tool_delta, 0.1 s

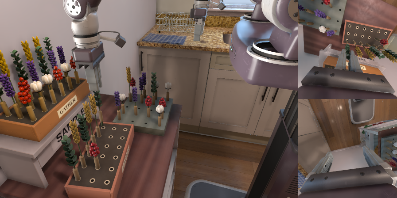R 232 263 971, 0 100 0, -32 0 -95, 94. L -164 294 540, 1 100 -1, -13 -1 -99, 14. Base. Camera 511, 0 54 84, 100 1 0

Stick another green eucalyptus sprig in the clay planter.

R500500500500500500500 L501499501500500500498 B500500500
